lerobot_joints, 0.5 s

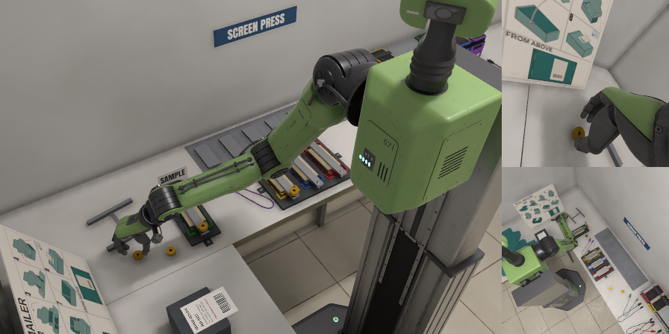R joints 8 25 79 -59 43, 510 -409 36, 0 -1 -100, 76 -65 1, 37, tips 15 21 124, 24 73 126, 6 73 125, -10 40 66. Torso joints 826. Base. Camera 656 435 1128, -37 -61 -70, -85 52 -1
{"j1.pos": 7.6, "j2.pos": 25.3, "j3.pos": 79.1, "j4.pos": -58.7, "j5.pos": 43.0, "grip.pos": 39, "thumb_x.pos": 15.3, "thumb_y.pos": 21.1, "thumb_z.pos": 124.2, "index_x.pos": 23.6, "index_y.pos": 73.1, "index_z.pos": 125.5, "middle_x.pos": 6.3, "middle_y.pos": 73.2, "middle_z.pos": 125.2, "ring_x.pos": -9.8, "ring_y.pos": 40.0, "ring_z.pos": 66.2, "t1.pos": 826.1, "forward.pos": 0.0, "left.pos": 0.0, "turn_left.pos": 0.0}

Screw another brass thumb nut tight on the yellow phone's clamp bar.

{"j1.pos": 6.9, "j2.pos": 25.0, "j3.pos": 77.2, "j4.pos": -55.9, "j5.pos": 43.4, "grip.pos": 38, "thumb_x.pos": 15.4, "thumb_y.pos": 21.0, "thumb_z.pos": 124.2, "index_x.pos": 23.6, "index_y.pos": 73.2, "index_z.pos": 125.5, "middle_x.pos": 6.3, "middle_y.pos": 72.6, "middle_z.pos": 125.1, "ring_x.pos": -9.8, "ring_y.pos": 40.0, "ring_z.pos": 66.3, "t1.pos": 826.1, "forward.pos": -0.1, "left.pos": 0.0, "turn_left.pos": 0.0}
